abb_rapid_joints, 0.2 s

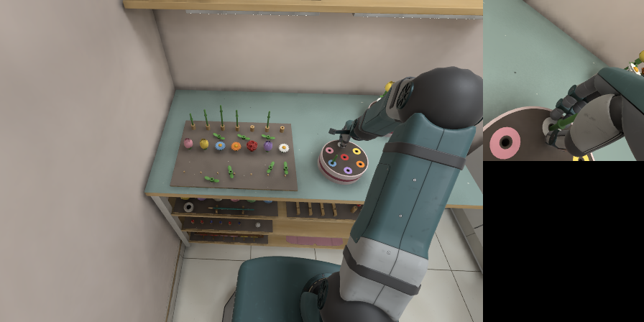R joints 14 42 105 -3 0, 641 -127 79, 0 0 -100, 97 -24 0, 14, tips 15 33 125, 24 61 125, 6 62 125. Torso joints 629. Camera 11 183 790, 56 8 -82, 14 -99 0
MoveAbsJ [13.8,41.6,104.8,-3.5,0.2], vmax, fine, tool0;
g_MoveTo 13.7;
Set_thumb [14.7,32.8,124.6];
Set_index [23.8,61.3,125.4];
Set_middle [5.9,61.8,125.2];
Set_torso [629.2];

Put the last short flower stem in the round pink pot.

MoveAbsJ [13.8,40.0,105.2,-2.2,0.2], vmax, fine, tool0;
g_MoveTo 13.9;
Set_thumb [14.8,32.4,124.7];
Set_index [23.8,61.8,125.4];
Set_middle [5.9,61.7,125.2];
